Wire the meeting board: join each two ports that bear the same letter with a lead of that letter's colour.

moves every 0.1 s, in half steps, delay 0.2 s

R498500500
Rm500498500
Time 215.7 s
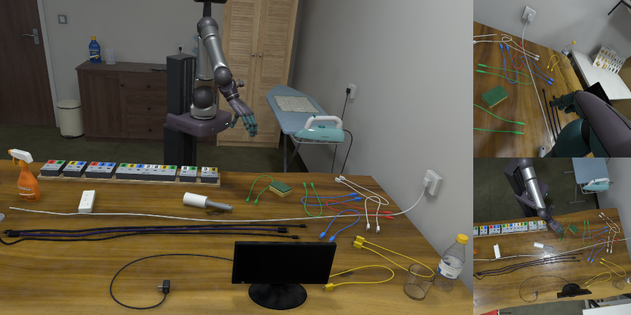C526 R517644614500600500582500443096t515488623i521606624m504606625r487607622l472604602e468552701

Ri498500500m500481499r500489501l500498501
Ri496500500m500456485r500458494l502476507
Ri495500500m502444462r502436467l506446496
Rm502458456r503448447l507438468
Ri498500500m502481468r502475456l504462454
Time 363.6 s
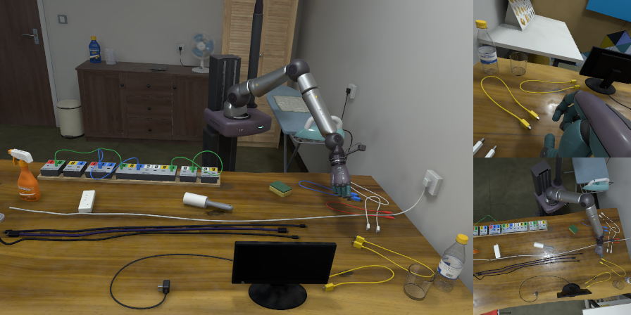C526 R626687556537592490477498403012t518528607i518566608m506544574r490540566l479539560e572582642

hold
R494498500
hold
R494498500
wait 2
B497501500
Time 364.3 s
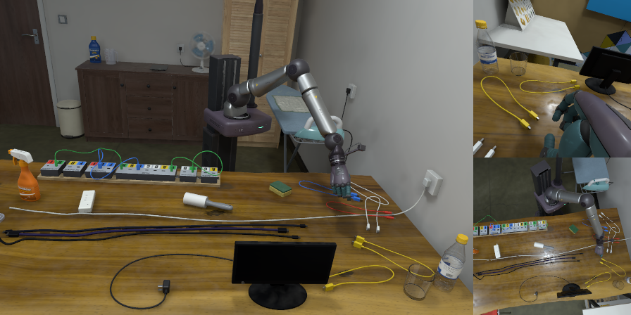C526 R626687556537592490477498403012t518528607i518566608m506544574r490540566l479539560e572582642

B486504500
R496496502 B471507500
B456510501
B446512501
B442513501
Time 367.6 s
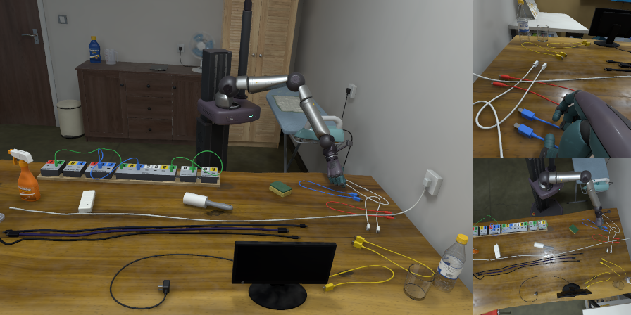C526 R648715631551585486473500404012t518528607i518566608m506544574r490540566l479539560e583612712

hold
R534508490
R565518480
R569538476500502498500
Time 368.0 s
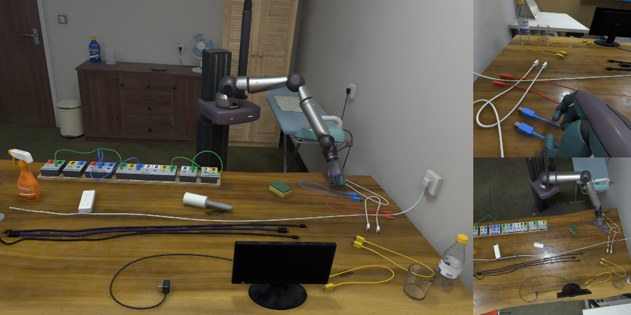C526 R649716630550585486473500404012t518528607i518566608m506544574r490540566l479539560e583612711

R547550483
R522552493498502498500
R508542500
R500526500
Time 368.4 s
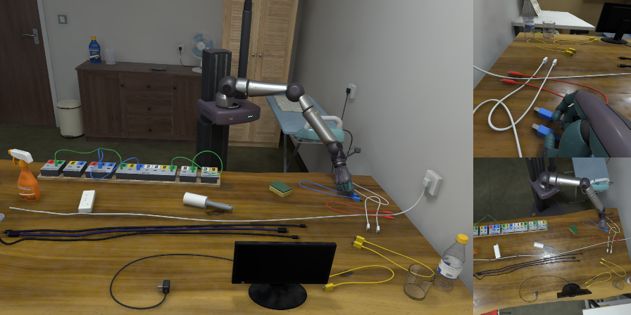C526 R659724627551585485472500404012t518528607i518566608m506544574r490540566l479539560e583625702

hold
hold
hold
hold
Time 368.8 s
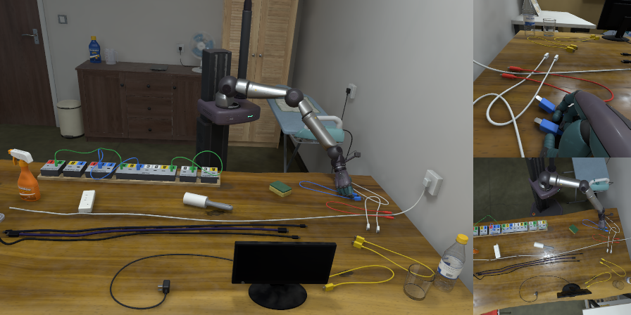C526 R660727627551585484472499404012t518528607i518566607m506544574r490540566l479539560e583629702

Ri500500501
hold
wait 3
Ri499499500
hold
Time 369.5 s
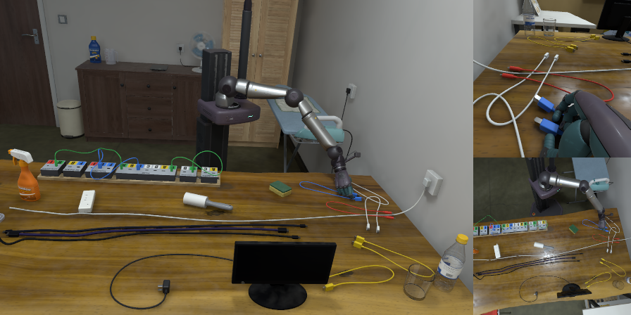C526 R660727627551585485472499404012t518528607i518566608m506544574r490540566l479539560e583629702

hold
Rt500505500i501494500
hold
hold
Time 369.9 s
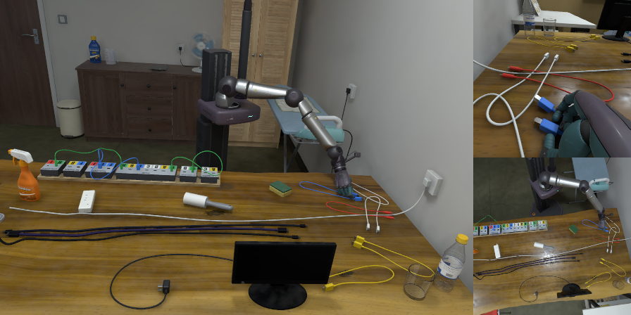C526 R660727627551585485472499404008t518530607i518563608m506544574r490540566l479539560e583629702

Ri501494499
Rt500502499i501494499
Rt500498499i500498499
Rt500502498i500496498m500500499r500500499l500500499
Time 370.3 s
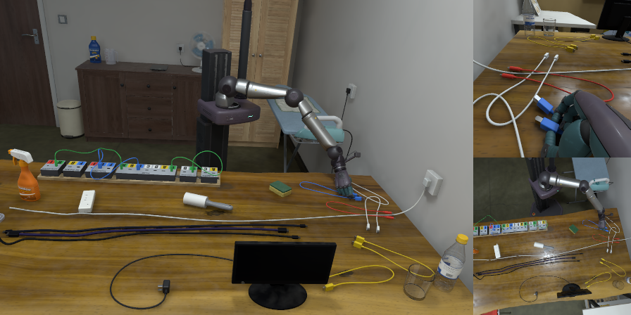C526 R660727627551585485472499404004t517532607i519558609m506544574r490540566l479539560e583629702

Rt501506497i501494496m500500497r500500497l500500497
Ri501493497l501500497
Rm500500497r500500497
Rt500506498m500500497r500500497l501501498
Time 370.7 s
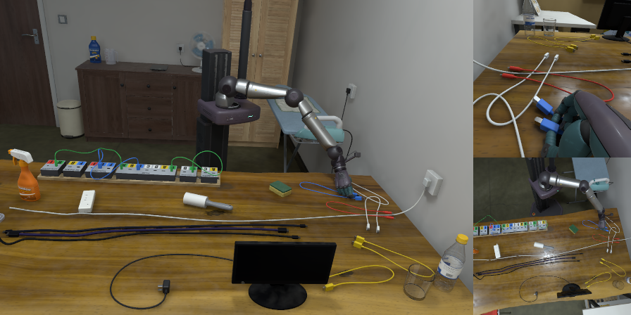C526 R660727627551585485472499404003t518533606i518558608m507544572r490540564l479539557e583629702

Rm500500497l501500498
Ri501492496m500500497r500500497l500500498
Rm500500497r500500497l500500498
R496496502t501508496i502491495m500500497l500500498
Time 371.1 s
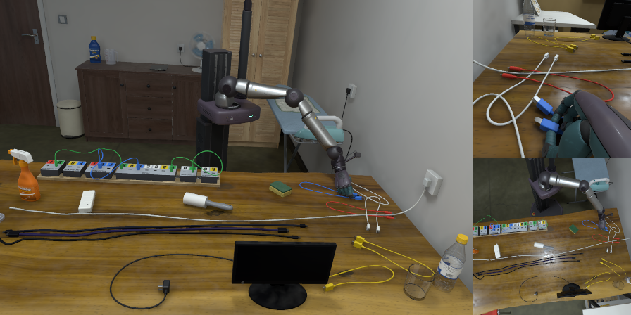C526 R660727627551585485472499404003t518533606i518558608m507544568r491540561l479540555e583629702

R494474502t501515492i503485491r499501498l500501498
R492446500t503522487i505479485m500501498
R486406501502500502500t502519489i504481487m500501498r500501498l500501499e496408500
R480376501502500506500t502514492i503485490m500500497r500501498l500501498e488382499
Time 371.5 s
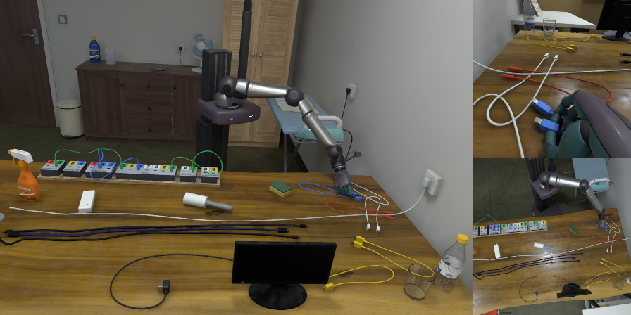C526 R659724627551585485472499404002t517534606i519558609m507544565r490541558l479540552e583626703

R474352501502498508500t501512494i502487493m500501497e476362499
R470344502500498508500t502514492i503485491r500501499l500501499e466362500
R466340502500498508500t502516491i504483489m500501500r500502499
R466340502500500508500t502519489i504481487
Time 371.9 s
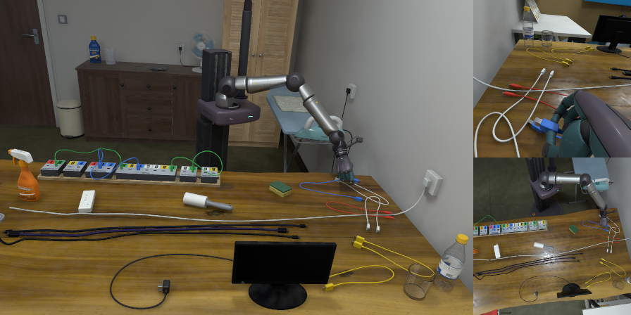C526 R655701627548587486473499404003t517533606i518558609m507545562r490542556l478542551e580603704

R466340500502500508500t503521487i504480485
R466342500502500508500t503523486i505478484
R464342500501498510500
R464340502501498510500
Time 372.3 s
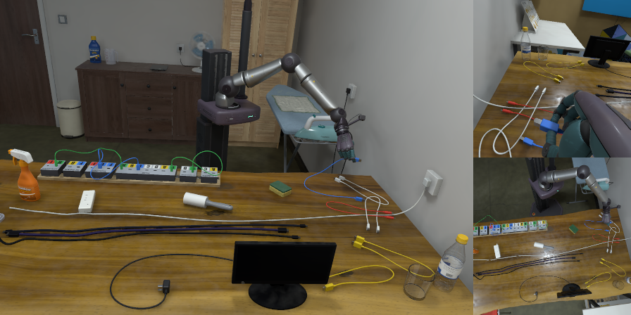C526 R649669627543589487473499404003t517534607i519558609m507546562r490543556l478542551e570581703

R464340502501498510500i505478483e430420494
R464340500502498508500
R464342500502498508500
R462342498503498510500t504521486i505479484
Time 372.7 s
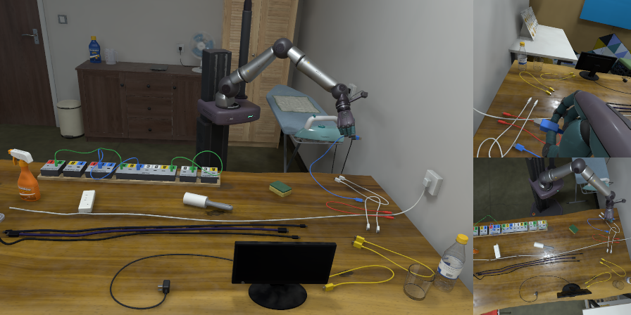C526 R644645627539591487474498403003t517533607i518558609m507546562r490543556l478542551e557566703

R456344498501498510500t503517490i504482488
R450344495501498512500t503520488i504481486
R439348489501498512500t502516491i504484489m500500499
R431352486503498514500t501512493i503488492r499501499l500500499
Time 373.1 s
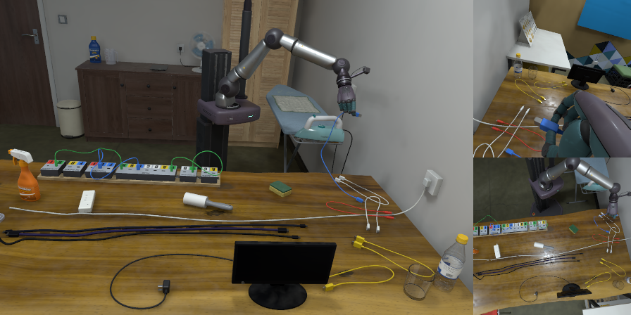C526 R635614627533594489476497403003t518533607i518558609m507546562r490543556l478542551e547557704

R421360480503498516500t501511494i502488493
R415364477503498516500
R404374471503498518500t502512493i499486491m500500501r500500501l500500501
R396380468503498520500t502512494i503487492
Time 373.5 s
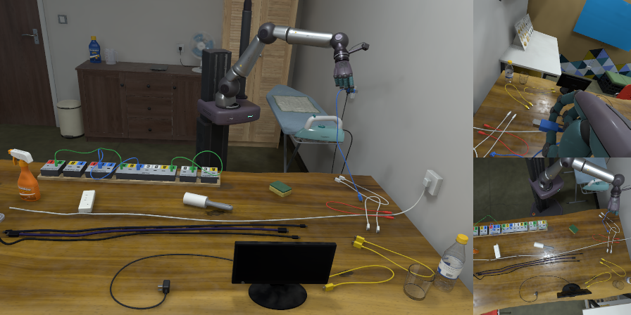C526 R623592624525596490477496403003t517533607i518558609m507546562r490544555l478542550e539552703

R386392464501496522500t502514492i503485490
R380400460501496522500t502516491i504483489
R373412457503496522500t502513493i503486491r500500499
R369422451503498524500t502511495i502488493
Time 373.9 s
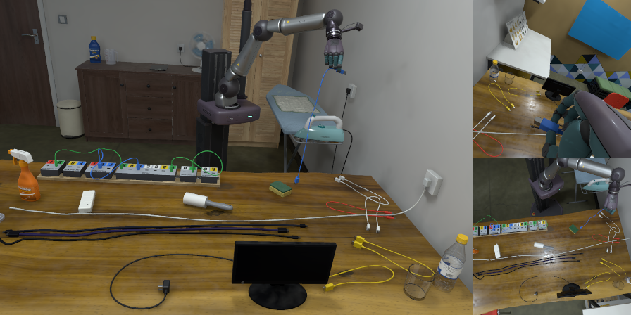C526 R604573617513599492480495402003t517533607i519558609m507546563r490544556l478542551e533550702

R365434447503496524500
R361444445503496526500t502512494i502487492l501500500
R357452446503496524500
R355460444503496526500t502513493i498487491
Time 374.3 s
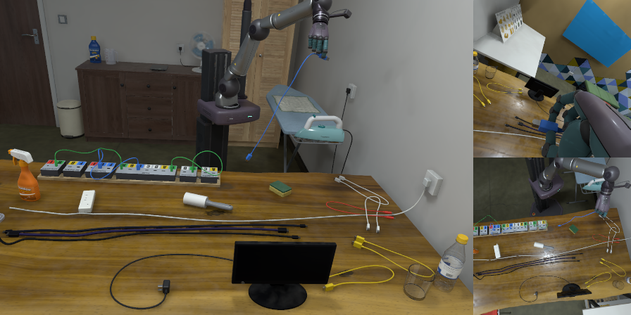C526 R580560608499600494483494402003t517534607i523557609m507546563r490544555l478542551e528549697

R355470442501496526500t503515491i501485489
R353478440501496526500t503518490i502483488
R353484440501496524500t503520488i504481486
R353488440503498524500t502522486i505479485
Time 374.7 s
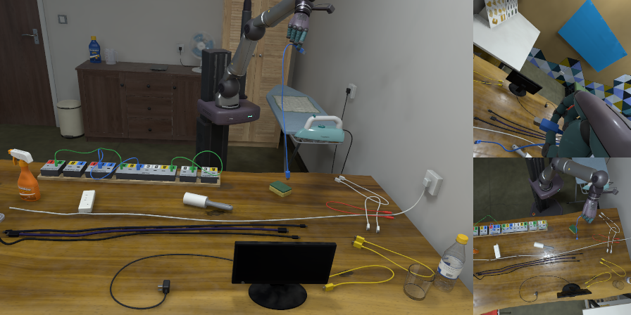C526 R555555598484599496486493401003t518533607i518557609m507546563r490544555l478542551e522549693

R353496440503498524500t502523485i505478484
R359502441503498524500
R398502459501496516500
R445500481
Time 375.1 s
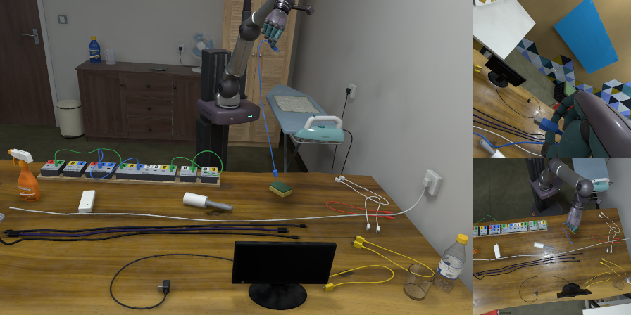C526 R529553587470595498489494401003t518533607i518557609m507546563r490544555l478542551e517550688

hold
hold
hold
hold
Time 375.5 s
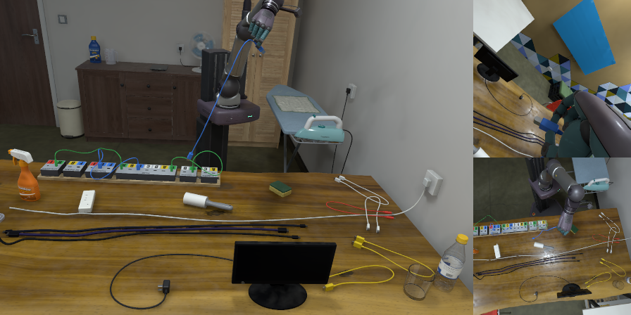C526 R522554584467594497490493401003t518533607i518557609m507546563r490544555l478542551e515549687

hold
R498500504
hold
hold
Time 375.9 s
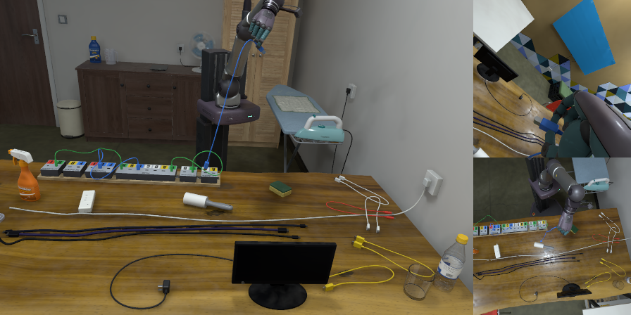C526 R522554584466594497490493401003t518533607i518557609m507546563r490544555l478542551e515549687

hold
R498500502
hold
hold
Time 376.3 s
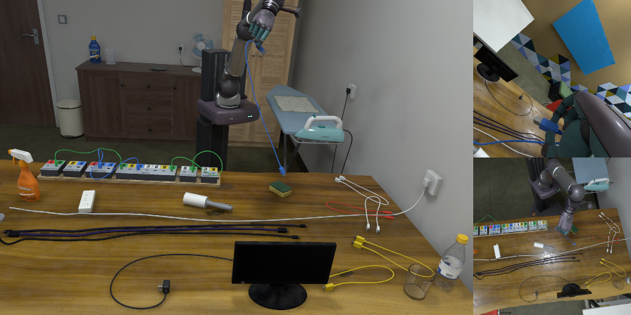C526 R522554585466594497490493401003t518533607i518557609m507546563r490544555l478542551e515549687

R461502490500500506500
R412508473501498514500
R368516459503498522500
R349522456503496524500
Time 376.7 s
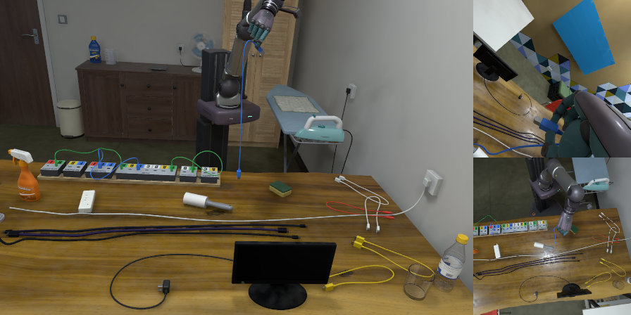C526 R516554583463593497491493401003t518533607i518557609m507546563r490544555l478542551e513549687

R348528460503496524500e455500488
R348534466501496524500
R348542474501496524500
R351548482501496522500
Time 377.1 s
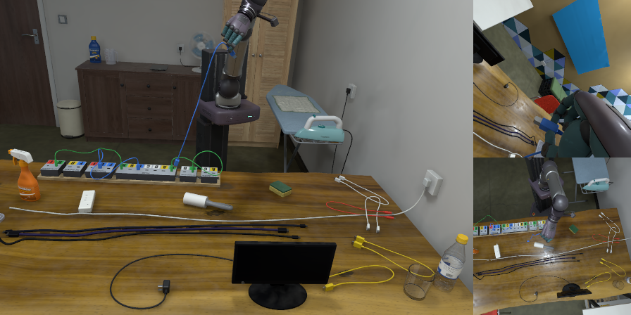C526 R489559575450587498494494400003t518533607i518557609m507546563r490544555l478542551e506549685

R353556490501496522500
R356562496501498520500
R358570504503498520500
R362578509503496520500
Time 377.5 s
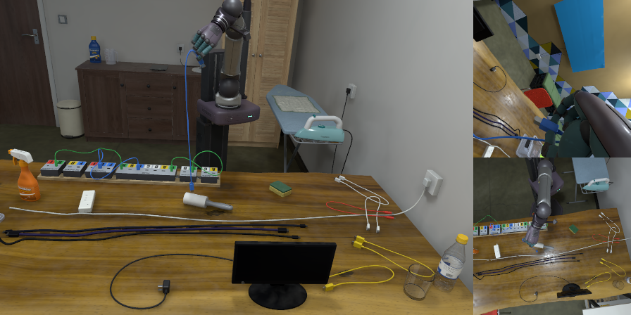C526 R463569572439579498497495400003t518533607i518557609m507546563r490544555l478542551e500548686

R367584519501496518500
R371590527501496516500
R378596535501498514500
R384602540501498514500t501521487i504480486
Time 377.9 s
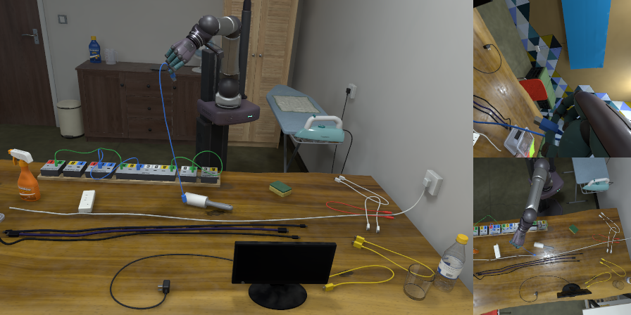C526 R439583574431572498499496400003t518533607i518557609m507546563r490544555l478542551e495547688

R390606548501498514500t501516490i504484489m500500499l500500499
R397608554501498512500t500512493i502488492r500500499
R403612559501498510500
R407614563500498508500t501514492i503486491r500500501
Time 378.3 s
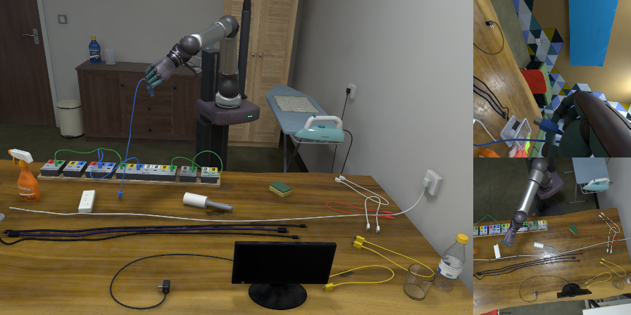C526 R418601582425566498500497400003t518533607i518557609m507546562r490544555l478542550e492547688

R413616567500498508500t501515491i503485490r500500501l501500501
R418618571500500508500t500511494i502488493
R422620572500500506500m500500501
R424620572500498506500t501511494
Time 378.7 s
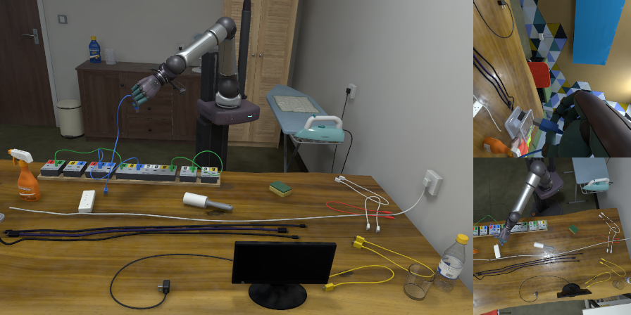C526 R400625594422562498501498400003t517533607i518558609m507546562r490544556l478542551e490550683

R424620574500498506500
R424622574500498506500
R426622572500500506500
R426622572500500506500
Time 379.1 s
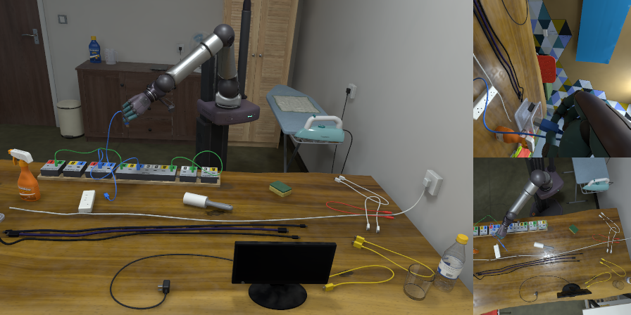C526 R388644605420560497502498400003t517533607i518558609m507546563r490544556l478542551e488558671

R426622570500500506500
R426622572500500506500
R428624570500498506500
R428626570500498506500
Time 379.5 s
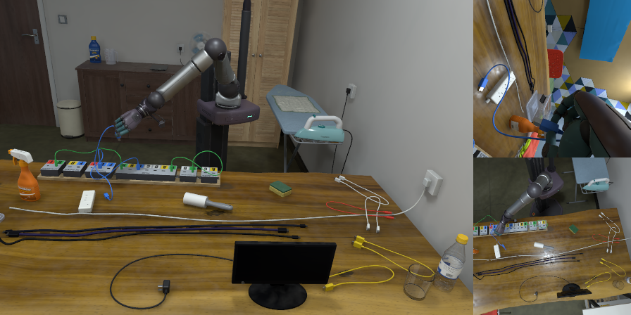C526 R375666617418557497502499400003t517533607i518558609m507546563r490544556l478542551e478574658

R431628566500498506500
R437628561500500506500
R451616551
R464598536500500504500
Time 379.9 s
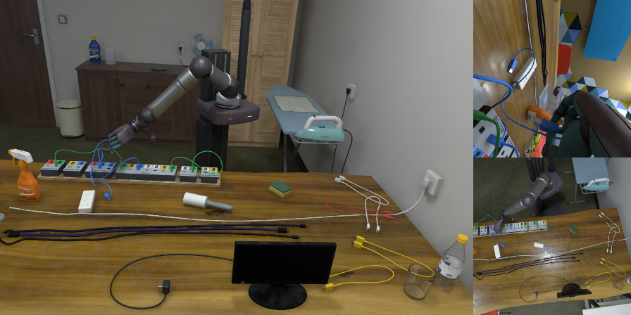C526 R362688629416554497503500400003t517533607i518558609m507546563r490544556l478542551e463594651

R481566521
R493534510
hold
hold
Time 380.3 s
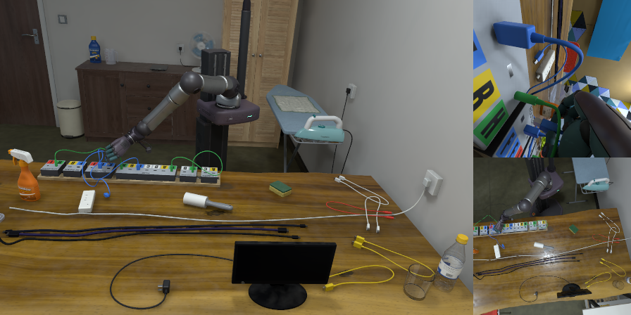C526 R357702634415553497503500400003t517533607i518558609m507546563r490544556l478542551e456607650

hold
hold
hold
R502496500
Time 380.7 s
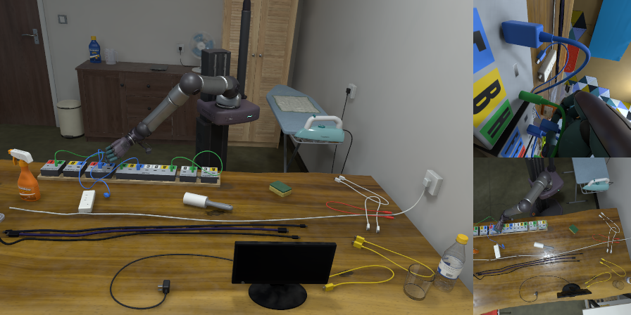C526 R357702634415553497503500400003t517533607i518558609m507546563r490544556l478542551e456607650

R504496500
hold
hold
hold
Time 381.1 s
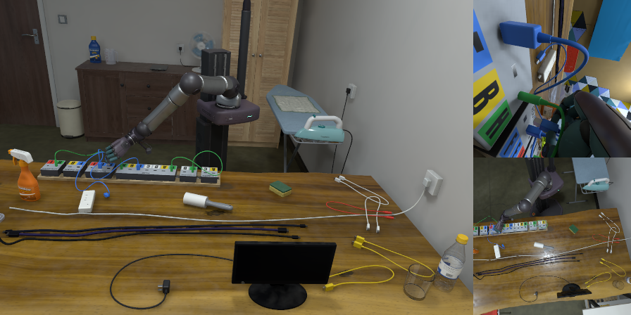C526 R358702633415553497503500400003t517533607i518558609m507546563r490544556l478542551e456607650

hold
hold
hold
R500500502500498502500
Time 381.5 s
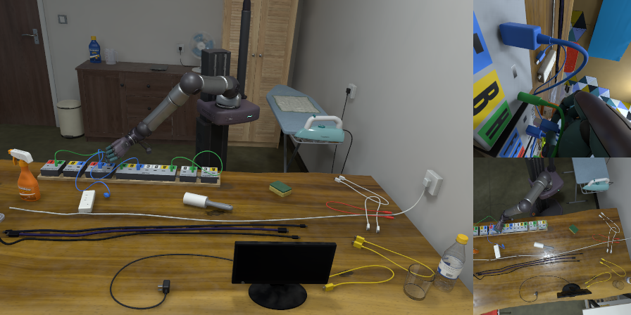C526 R358702633415553497503500400003t517533607i518558609m507546563r490544556l478542551e456607650

R500506502498492508500
R498512502499486514500
R498518502499488514500
R500518502499492510500
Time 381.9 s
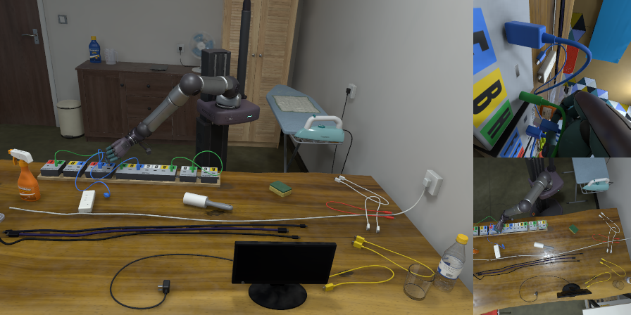C526 R357703633413550494507500400003t517533607i518558609m507546563r490544556l478542551e456610650

R500516502
R500512502
R500510500
R502508502
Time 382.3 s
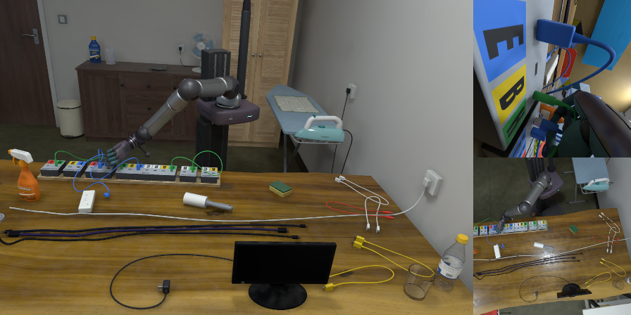C526 R357706633412546490511500401003t517533607i518558609m507546563r490544556l478542551e454614649

R502508502
R502508502
Rt502514493i503485491
Rt503516491i504483489
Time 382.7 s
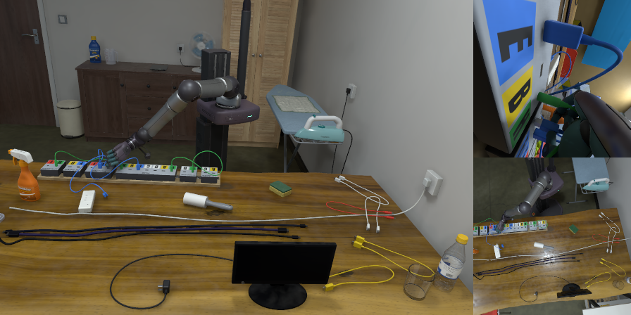C526 R357707633412546490511499401003t517533607i518558609m507546563r490544556l478542551e454615649

R502504504t503519489i504481487
Rt504521487i505479485
Rt504523486i505478483
Rt504524485i505477482
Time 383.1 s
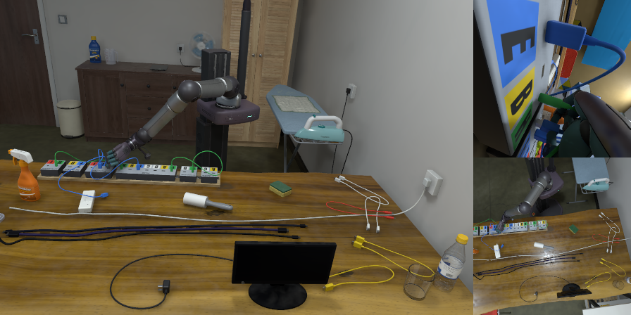C526 R357707633412546490511499401003t516534607i518558609m507546563r490544556l478542551e454616649

hold
hold
hold
hold
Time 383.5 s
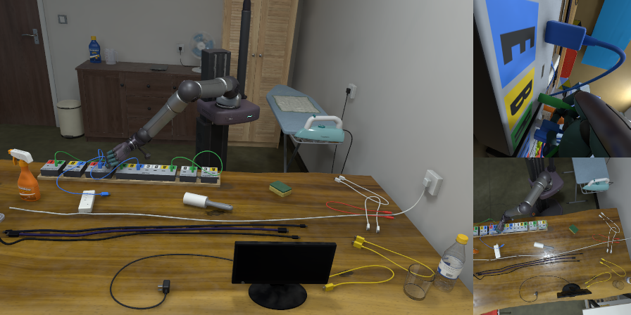C526 R357707633412546490511499401003t516534607i519558609m507546563r490544556l478542551e454616649

hold
hold
R506504508
R509506510
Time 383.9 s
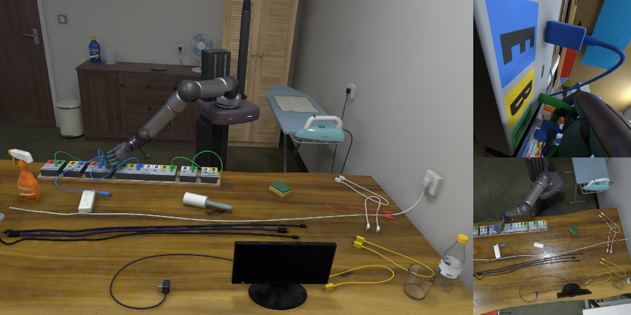C526 R357707633412546490511499401003t516534607i519558609m507546563r490544556l478542551e454616649

R509508510
R506512508
R504514508
R504516508
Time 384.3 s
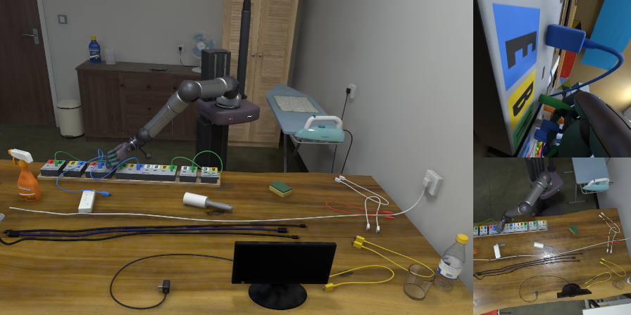C526 R358708633411545490511499401003t516534607i519558610m507546563r490544556l478542551e454616649

hold
hold
hold
hold
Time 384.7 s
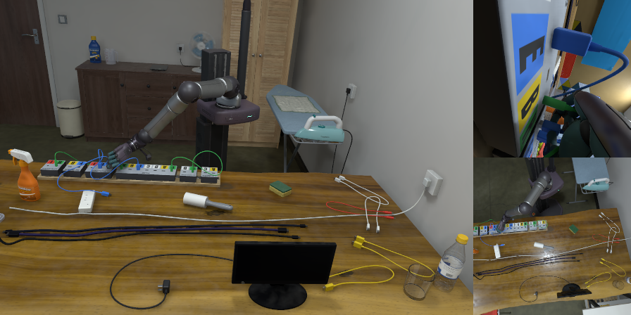C526 R358709633411545490511499401003t516534607i519558609m507546563r490544556l478542551e454617649

hold
hold
hold
hold
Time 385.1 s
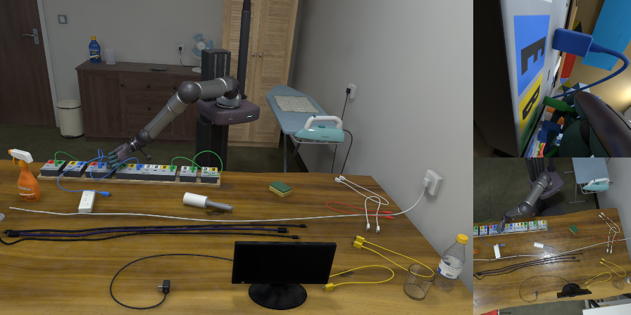C526 R358709633412545490511499401003t516534607i519558609m507546563r490544556l478542551e454617649

hold
hold
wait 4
R500500504
R500498500t504518489i504482487m500499502r500499501l500499501
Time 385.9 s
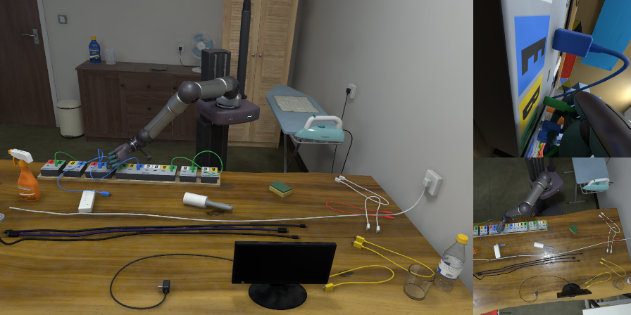C526 R358709633412546490511499401003t516534607i519558609m507546563r490544556l478542551e454617649

Rt502507496i501495494m500498507r500499504l501499503
R500496500502500498500t501497500i499505498m500499507r500496507l501497506
R500490500501502488500t501494501i499508498m500498508r500498508l500498505
R500484500503504474500t501493502i499508500m500500505l500499503
R498478500502506464500t501495500i499504500m500499503l500500502
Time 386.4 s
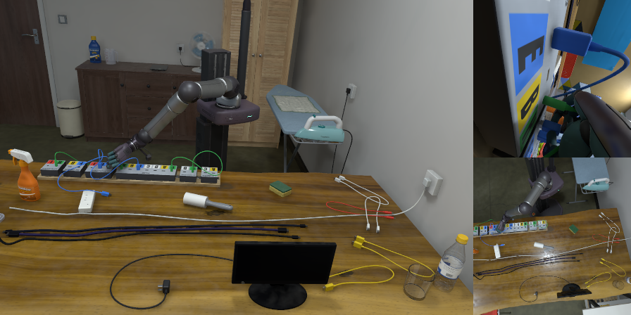C526 R358709633412547491510500401004t517533606i518560607m507544569r490541561l479540555e454615649

R496476502504508460500m500501502r500500502
R496476500504508460500i500499500l500500502
R498478500504508464500t500501499
R498482502503504474500t500502500m499500501l500500502
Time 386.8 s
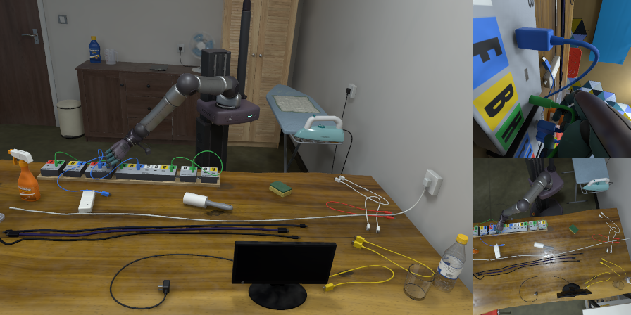C526 R358706633423564495507500400013t518527607i517566607m507543573r490540566l478539558e451604654

Rl501500501
R500496502
R502498500500500500500
hold
